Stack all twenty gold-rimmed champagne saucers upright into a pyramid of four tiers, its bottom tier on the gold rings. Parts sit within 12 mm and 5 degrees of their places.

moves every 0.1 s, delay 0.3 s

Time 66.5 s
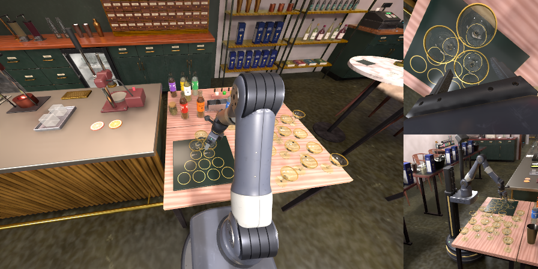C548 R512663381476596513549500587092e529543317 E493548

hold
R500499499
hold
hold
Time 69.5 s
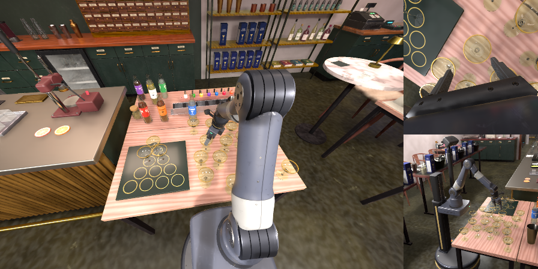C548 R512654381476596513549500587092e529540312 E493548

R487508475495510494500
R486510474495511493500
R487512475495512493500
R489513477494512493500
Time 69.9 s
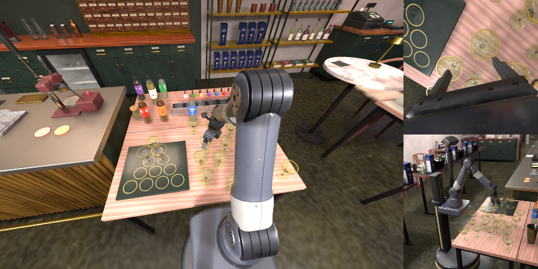C548 R508656375481598511555501583098e526538309 E493548

R491512481495510494500
R492511485496508495500
R495508489497506496500
R497505493498504497500
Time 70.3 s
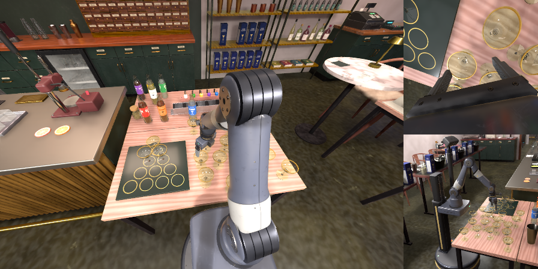C548 R503662365493600505569501572098e520538308 E493548

R499502496499502499500
hold
hold
hold
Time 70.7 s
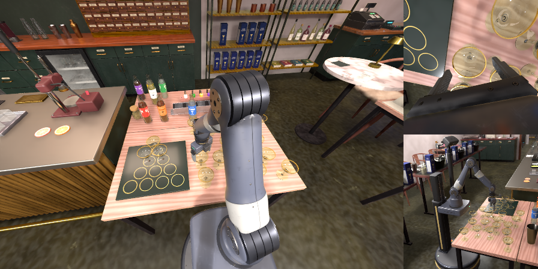C548 R500665360500600501576499565098e516540309 E493548

hold
hold
R500500500
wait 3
R499507501
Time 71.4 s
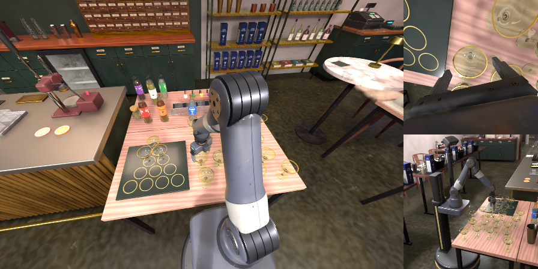C548 R499666360500600500576500565098e516540310 E493548

R498514502500500500497
R499514501
R500511499500500500497
R500506499
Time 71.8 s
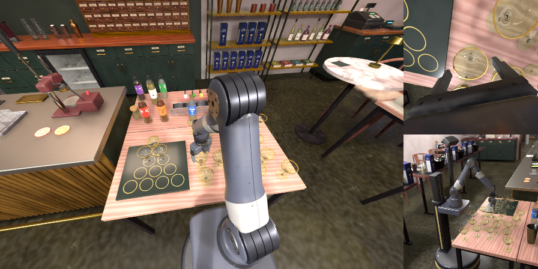C548 R499668360500600500576500565098e516541311 E493548

hold
hold
R501499499500500500497
hold
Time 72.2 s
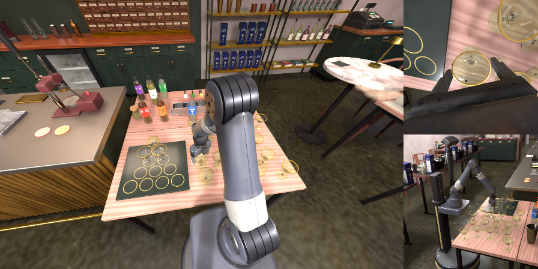C548 R499672360500600500576500565092e514544314 E493548

R501500499500500500497
hold
R501499500500500500497
R501499500
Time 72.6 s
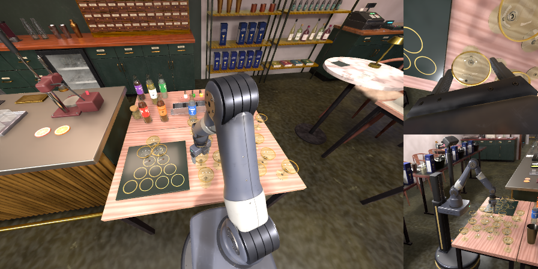C548 R499672360500600500576500565086e514544314 E493548

R501499500500500500497
hold
R500500499500500500497
hold
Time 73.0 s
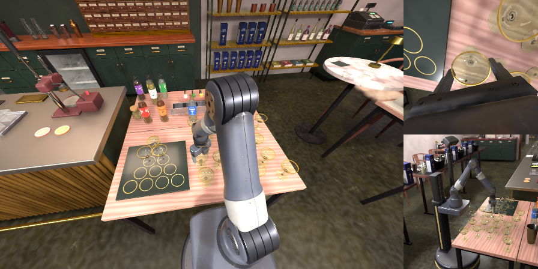C548 R499672360500600500576500565081e514544314 E493548

hold
hold
R501493499
R500484499
R498473499
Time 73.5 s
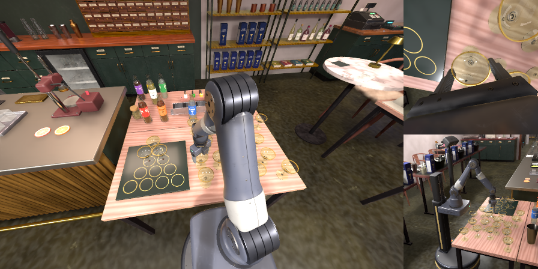C548 R499672360500600500576500565080e514544314 E493548

R493465499500501501500
R485460497500503501500
R476460495500505500500
R468462494500506500500
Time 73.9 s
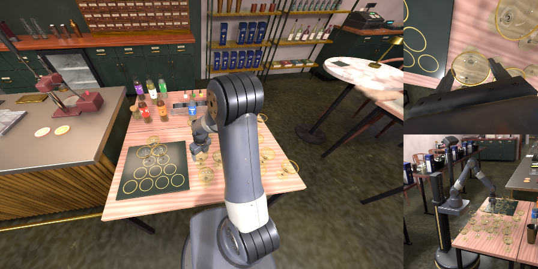C548 R498666360500600500576500565080e515541310 E493548

R463467493500506500500
R460470492500506500500
R459472492500507500500
R457477492499507500500
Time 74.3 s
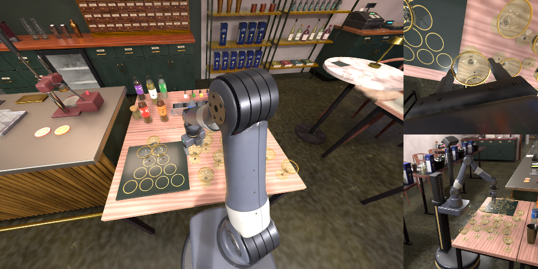C548 R488649359500600500580500560080e515535300 E493548

R455483492499506501500
R452490492500506501500
R451494491500506500500
R451498491500506500500
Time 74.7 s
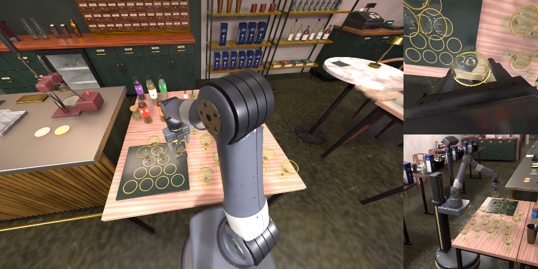C548 R470637356501600500586499551080e511535295 E493548

R454500491500506501500
R459503492500506501500
R467507493500505501500
R477507496500504501500
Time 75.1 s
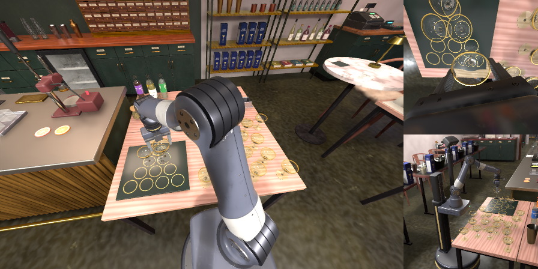C548 R448634352501600500590499543080e501538297 E493548

R486505497500503500500
R494502498
R498500499
R501499500500500501500
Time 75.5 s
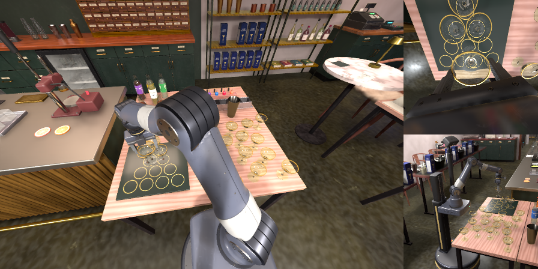C548 R433637350500600500593500536080e492544299 E493548

hold
hold
hold
R501507500
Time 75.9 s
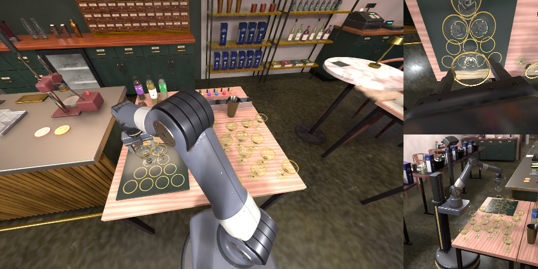C548 R431638349500600500594500535080e490545299 E493548

R500516501
R500527501
R500534501
R501541500
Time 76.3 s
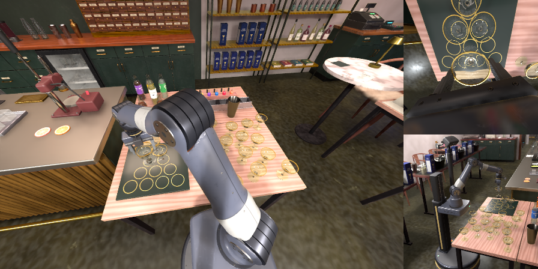C548 R431639350500600500594500535080e490545299 E493548

R501544500
R501538500
R501528499
R501516499
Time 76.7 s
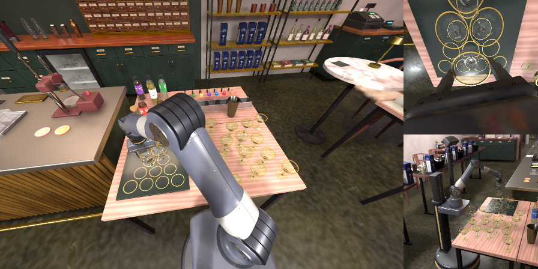C548 R431654350500600500594500535080e485550303 E493548

R501509499
R501504500
R501503500500500500512
hold
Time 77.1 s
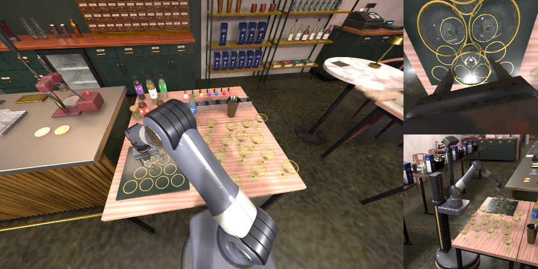C548 R431668350500600500594500535080e481556307 E493548

hold
hold
hold
hold
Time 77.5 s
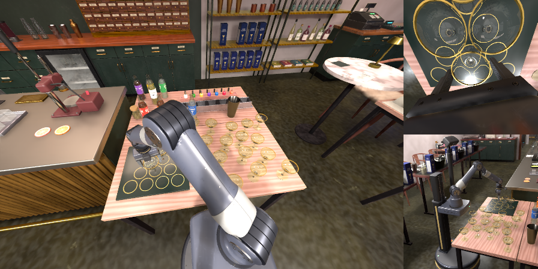C548 R431669350500600500594500535092e481557307 E493548

R501492499
R502483499
R506473498501501500500
R514468497500502500506
R528472494500505500500
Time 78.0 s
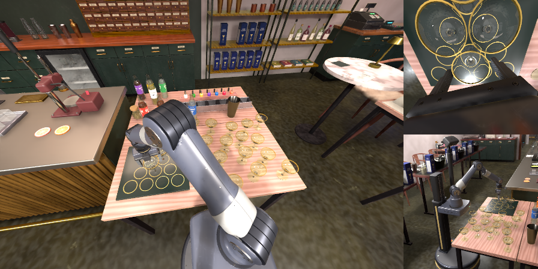C548 R431667350500600500594500535092e481556307 E493548

R542481491500508500500
R549490488500510500500
R551497488500510500500
R551500488500509500500
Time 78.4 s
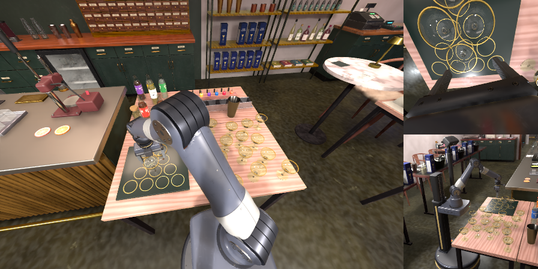C548 R439655348500600500596500530098e488548303 E493548

R551500489500509500500
R552501489500509499500
R553502488500510499500
R551502488500510500500
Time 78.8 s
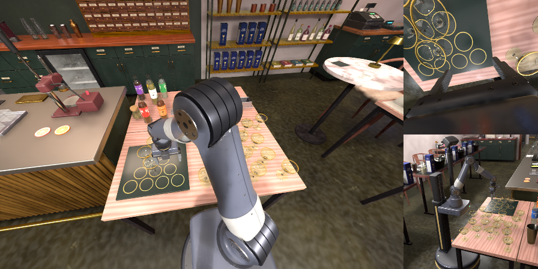C548 R461654343499600500599501516098e501538297 E493548

R551503489500509500500
R551505489500509499500
R550508489500510499500
R539515491500509499500
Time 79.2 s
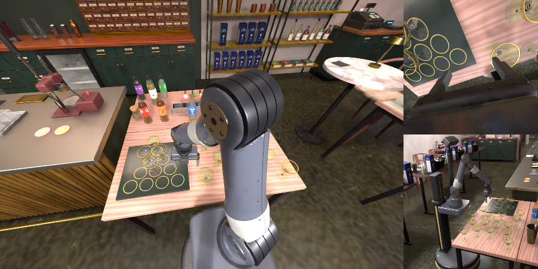C548 R483655338499600500600501501098e513533292 E493548

R528520494500508500500
R516519496500506500500
R509514498500504499500
R504508499500502499500
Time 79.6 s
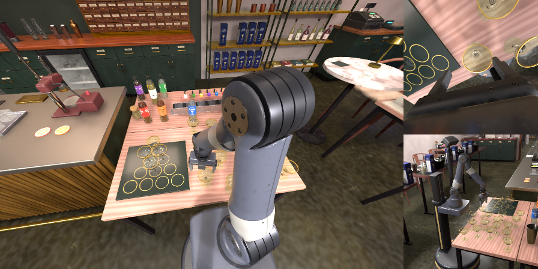C548 R502661333500600500599500487098e520531290 E493548

hold
hold
hold
R500507500
